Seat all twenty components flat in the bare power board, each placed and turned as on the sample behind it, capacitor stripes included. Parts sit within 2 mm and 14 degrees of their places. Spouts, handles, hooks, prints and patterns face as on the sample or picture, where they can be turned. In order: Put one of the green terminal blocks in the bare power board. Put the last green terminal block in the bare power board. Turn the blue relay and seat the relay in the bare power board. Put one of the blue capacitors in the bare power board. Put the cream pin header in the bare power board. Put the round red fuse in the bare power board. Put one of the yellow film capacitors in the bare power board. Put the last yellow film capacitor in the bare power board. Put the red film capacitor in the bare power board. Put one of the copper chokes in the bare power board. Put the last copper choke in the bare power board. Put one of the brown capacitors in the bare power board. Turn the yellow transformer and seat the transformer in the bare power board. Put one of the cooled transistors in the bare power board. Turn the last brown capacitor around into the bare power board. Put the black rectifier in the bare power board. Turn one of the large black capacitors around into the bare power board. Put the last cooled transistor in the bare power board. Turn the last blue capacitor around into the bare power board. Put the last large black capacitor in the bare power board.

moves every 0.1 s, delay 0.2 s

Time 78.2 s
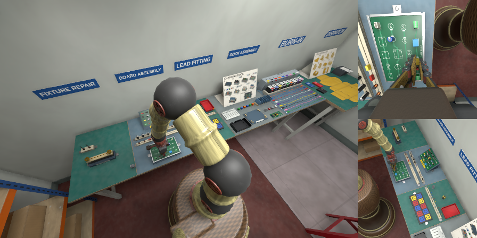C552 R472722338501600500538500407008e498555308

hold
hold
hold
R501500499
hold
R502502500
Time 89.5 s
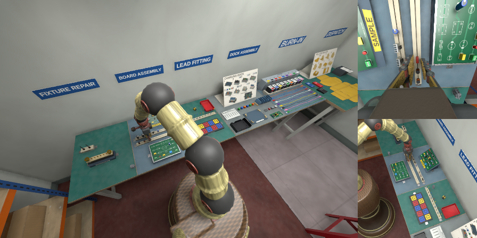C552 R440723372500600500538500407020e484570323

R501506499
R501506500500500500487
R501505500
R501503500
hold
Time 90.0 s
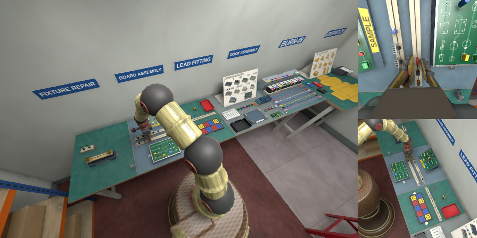C552 R440726372500600500537500407019e483572324

hold
hold
R502493499
R502488498500500500497
R505483492
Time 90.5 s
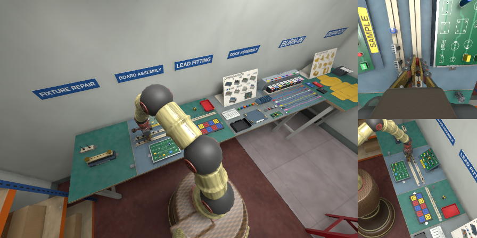C552 R440726372500600500537500407008e483572324

R509481485
R513485476
R516492471
R516498472499499500500
R512500477
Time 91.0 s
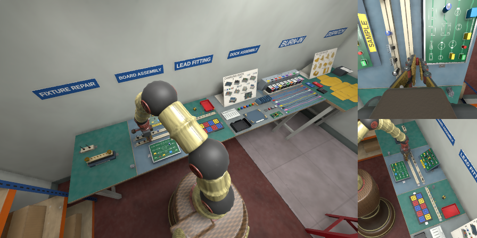C552 R445720363500600501537501407008e487564317

R508503485
R505506491
R502504497
R502501499
R502499500
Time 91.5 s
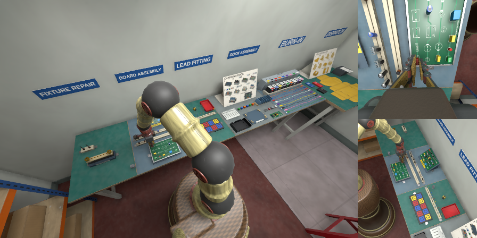C552 R448722356500600500538500407008e488563315

hold
hold
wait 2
R500499499
R500501499
R501503499
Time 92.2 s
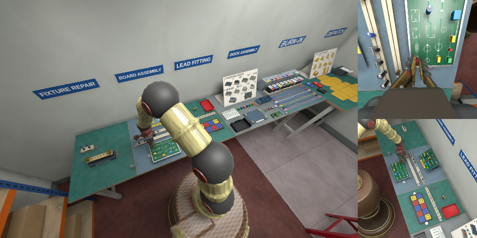C552 R448722356500600500538500407008e488563315

R501504500
R501503500
R501503499
R501501499
hold
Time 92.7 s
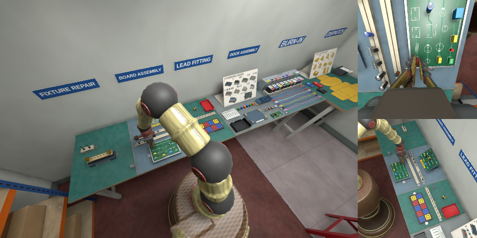C552 R448724356500600500537500407008e487565316

hold
R501500500500500500505
hold
hold
hold
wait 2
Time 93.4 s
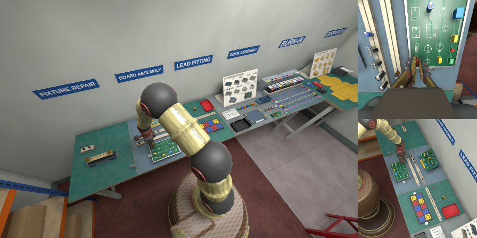C552 R448725356500600500538500407011e486565317

hold
R502498499
hold
hold
hold
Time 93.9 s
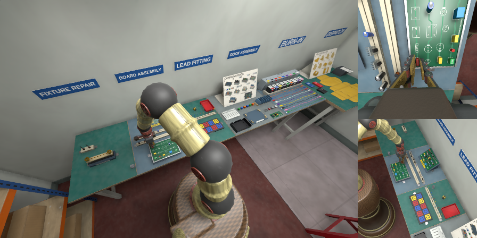C552 R448725356500600500538500407013e487565316

R501492499
R501485499500500500512
R500478500
R498475500
R487478504
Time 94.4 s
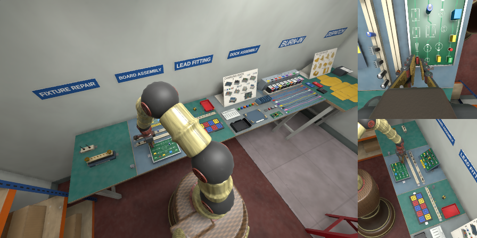C552 R448719356500600500538500407016e488562314

R475486507500500500500
R463494510
R456497513
R457500512
R462502511
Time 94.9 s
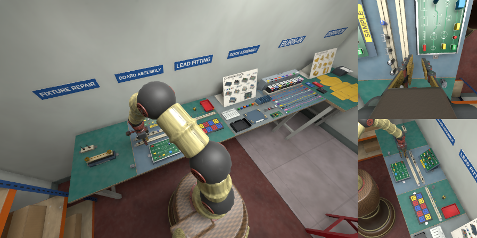C552 R432714360501600500538500407025e483564314

R475509507
R486514504
R495516501
R500512500
R501506499
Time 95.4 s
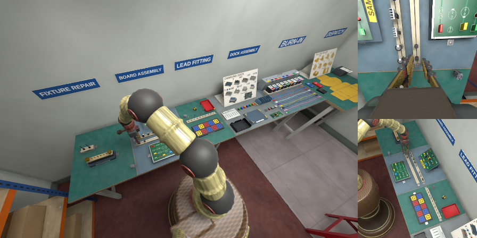C552 R420720364501600500538499407025e475572317

R501502499
R501500500
hold
hold
hold
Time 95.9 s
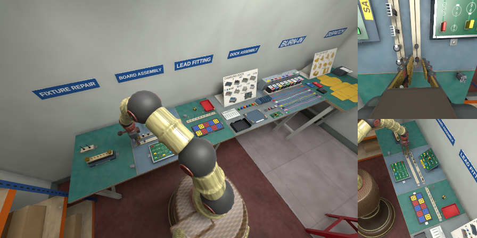C552 R420723364500600500538500407025e474574318

R501501499
R501504499
R501506499
R501506500500500500484
R502505500
R502503499
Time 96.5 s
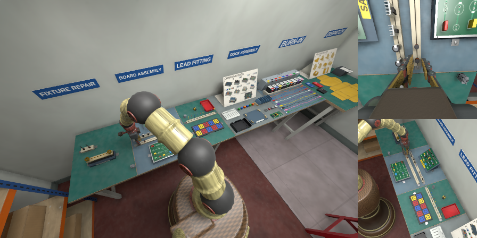C552 R420726364500600500538500407025e473576319

hold
hold
hold
R501498500500500501496
hold
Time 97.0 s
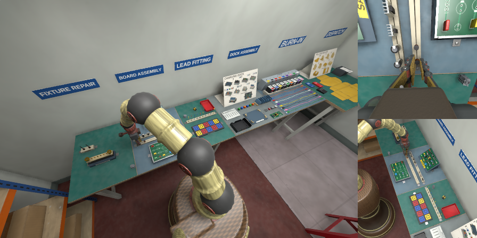C552 R420727364500600500538500407012e473576319

R501498500500500500496
Re494500504
hold
hold
R502491499
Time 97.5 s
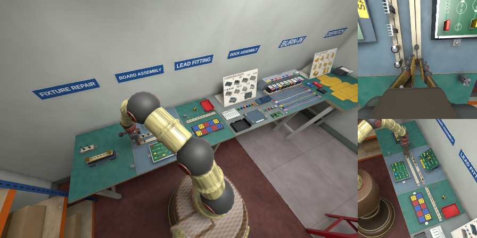C552 R420727364500600500538500407011e472576320

R504485498
R512479494
R522478489
R534482483
R543490478
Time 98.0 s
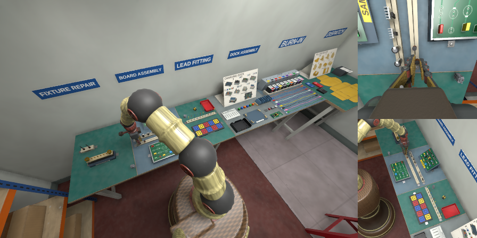C552 R425720361500600500538500407011e477569316

R546496475
R543498477
R537502481
R530505485
R518507490
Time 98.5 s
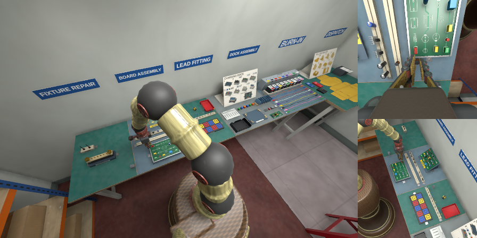C552 R446718351499600500538501407011e488559311

R508508495
R503506498
R502503500
hold
hold
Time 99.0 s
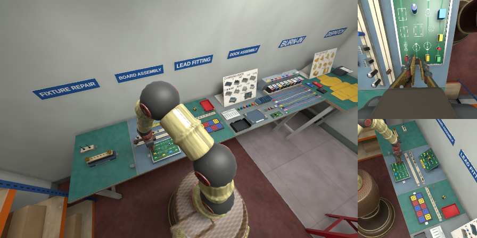C552 R451722348500600500538500407011e488560311

hold
hold
R500499500
hold
hold
hold
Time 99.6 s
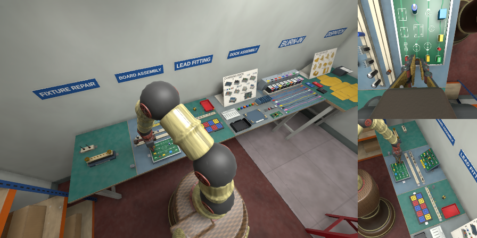C552 R450722348500600500538500407011e488561312

R502499499
R502500499
R501502500
R501504500
R501504500
R501503499
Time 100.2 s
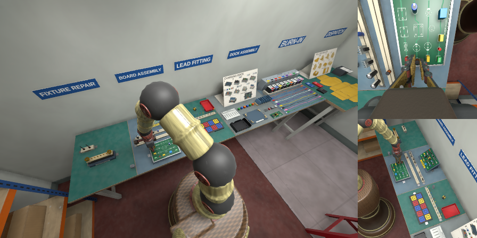C552 R450723348500600500538500407011e487562312

hold
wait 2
R502499499500500500510
R502499499500500500507
hold
hold
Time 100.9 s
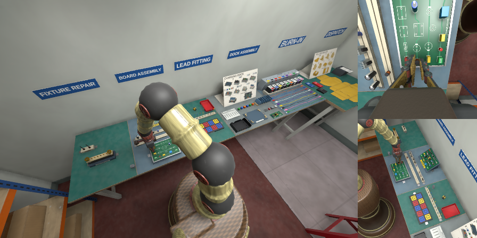C552 R450724348500600500538500407011e487562313

hold
R501499500
hold
hold
hold
R501492500
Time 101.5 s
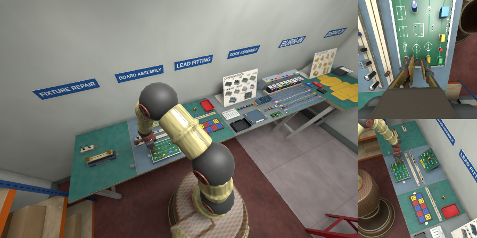C552 R450725348500600500538500407019e487562313

R501486500500500500506
R500480500
R498477502
R491480510
R483488518
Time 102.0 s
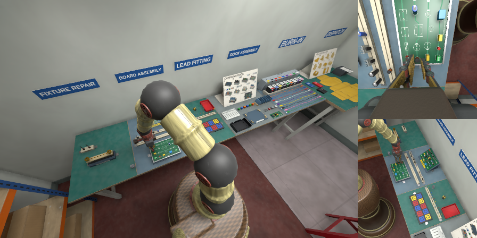C552 R450718348500600500538500407024e490558310

R474495527
R469498532
R469500531
R473501527
R482507518
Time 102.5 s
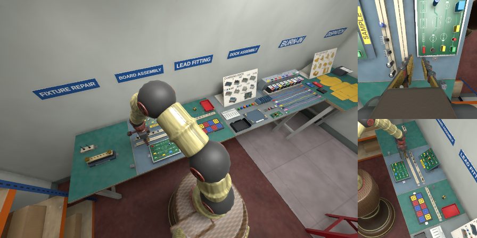C552 R436715362501600499538499407025e484564316

R490512511
R496513504
R500510501
R501506499
R501502499
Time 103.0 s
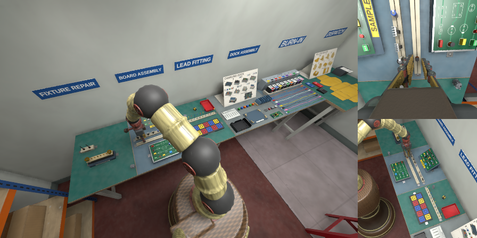C552 R430721368501600499538499407025e479571320

R501500500
hold
hold
hold
R501501499
R501504499
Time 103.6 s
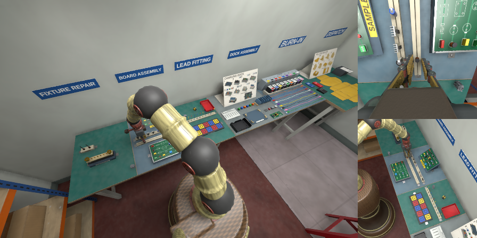C552 R430723368500600500538500407025e479571321

R501506499
R501506499500500501484
R501505499
R501503500
R501500500
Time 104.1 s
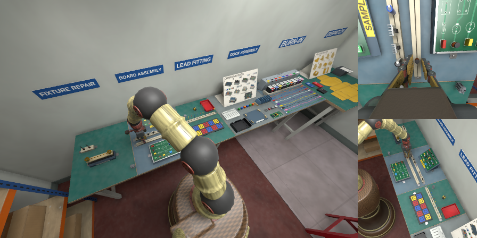C552 R430726368500600500538500407025e478574322

hold
hold
hold
hold
hold
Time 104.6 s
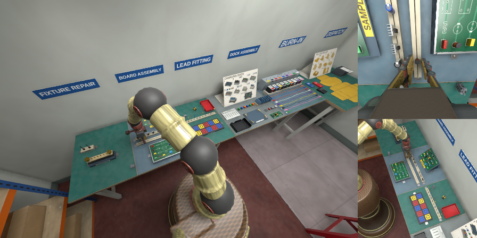C552 R430727368500600500538500407018e478574322

hold
hold
R501493499500500500497
R503486499500500500497
R509480496500500500497
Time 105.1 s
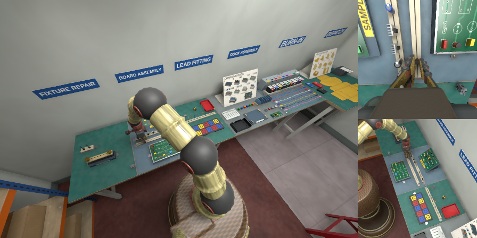C552 R430725368500600500538500407011e478573322

R518478491500500500497
R530482486500500500504
R540488482
R545495479
R545497479
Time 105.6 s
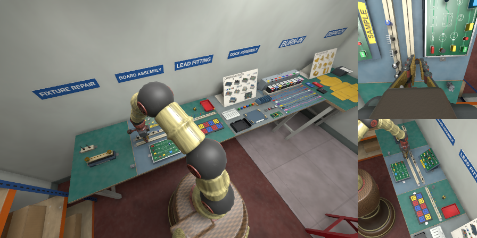C552 R441718362499600500538500407011e487563317

R545499478
R544499478
R543499479
R540499481
R534502484
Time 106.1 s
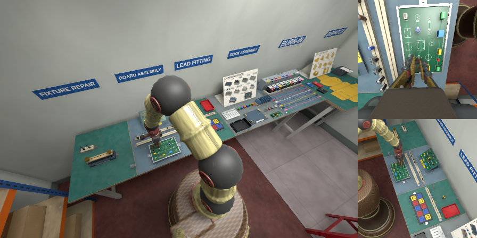C552 R466717350499600500537500407011e498556312

R526505488
R515508493
R507509497
R503506499
hold
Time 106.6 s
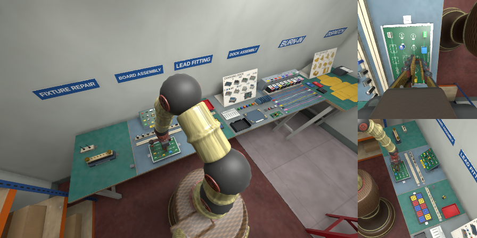C552 R475721346500600500538500407011e501555312

R501499499
hold
hold
hold
hold
R502500500
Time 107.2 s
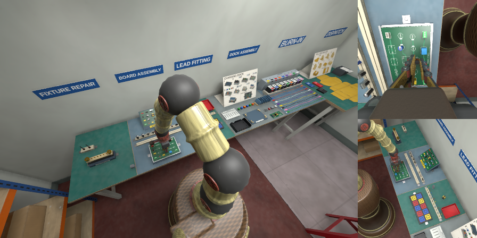C552 R475722346500600500538500407011e501556312

R502501500
R501502500
R501503500
R501504499
R501503499
R501501500
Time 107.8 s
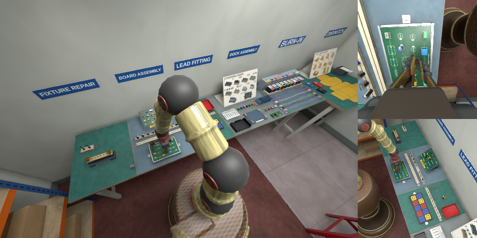C552 R476724346500600500537500407011e500557313

hold
hold
R501501500500500500510
R501501500500500500507e495499507
Re494500507
hold
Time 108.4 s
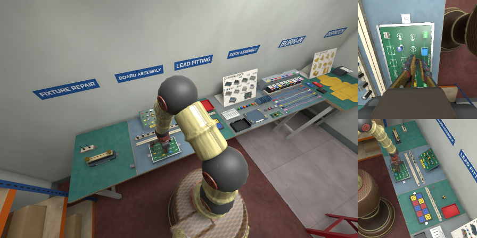C552 R475724346500600500537500407011e500557314

hold
R502498498
hold
hold
hold
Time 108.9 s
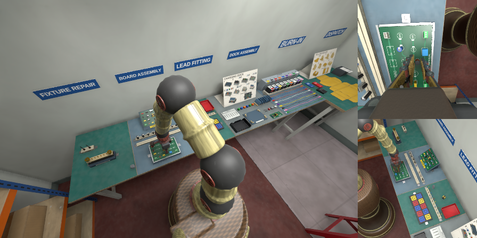C552 R476725346500600500537500407018e499558315

R501493500
R501485500500500500506
R502477500
R502473503500497500500
R504477514500489500500
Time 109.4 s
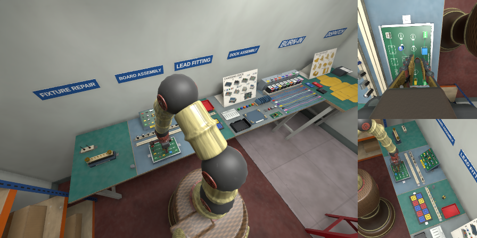C552 R476720346500600500538500407018e502555312

R505484527500480500500
R507492538500472500500
R508496545500466500500
R509498547500464500500
R509498546500464500500
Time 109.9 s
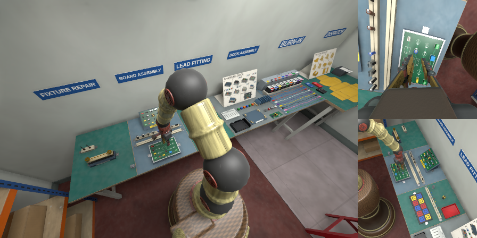C552 R478713362500600500571500430024e506553316

R509498546501465500500
R509498546501465500500
R509498546501464500500
R508498546501464500500
R509500544501465500500
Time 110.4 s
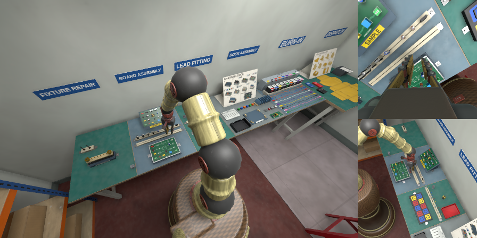C552 R482713387499600499599500488024e509560328

R508502541501468500500
R506509529501477500500
R503515518501486500500
R502516507
R501512501501498499500
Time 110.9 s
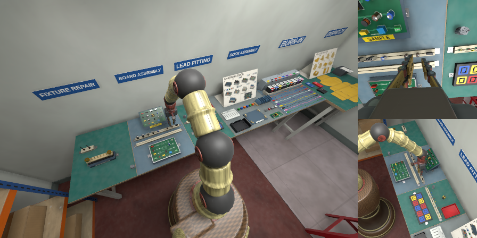C552 R485718405499600499593501536024e510569339

R500506498
R500502498
R501500499
R501500500
hold
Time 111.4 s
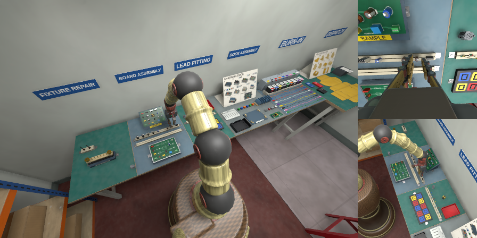C552 R485722405500600500593500538024e509571341

hold
hold
R500501499
R500504499
R500507499
R501507499500500501484
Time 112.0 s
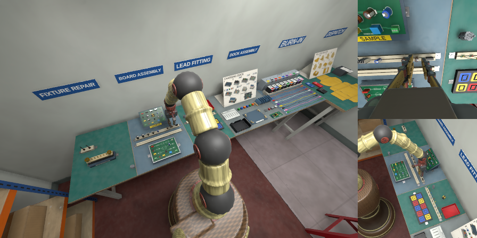C552 R485723405500600500593500538024e508572341

R501505499
R501502499
hold
hold
hold
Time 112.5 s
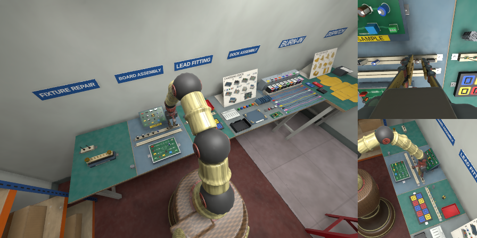C552 R485726405500600500593500538021e508574342

hold
R501493499
R501486498500500500497
R500477491500500500497
R500474480500500500497
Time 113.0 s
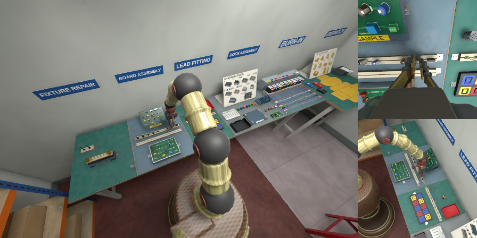C552 R485724405500600500593500538011e509572341

R500478466
R499485454
R498492449
R498496448
R499499447
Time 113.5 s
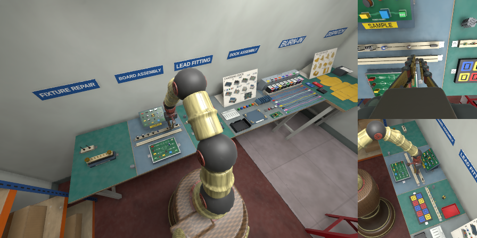C552 R484715389500600501593500537010e509560328

R499499448
R499500450
R499501453
R500505461
R500510471
